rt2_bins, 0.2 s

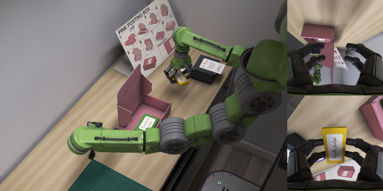R 470 -158 109, 0 0 -100, 59 81 0, 45, tips 18 -31 131, 18 30 131, -18 30 131, -18 -30 131. L 567 295 150, 13 -70 -71, 98 18 1, 50, tips 18 33 132, 18 -33 132, -18 -33 132, -18 33 132. Base. Camera 13 943 1287, 34 -58 -74, -86 -51 0

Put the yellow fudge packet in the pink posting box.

0 128 165 128 127 129 154 194 128 128 128 128 128 128 128 128 128 128 128 128 128 128 128 128 128 128 154 128 128 128 128 128 128 128 128 128 128 128 128 128 128 128
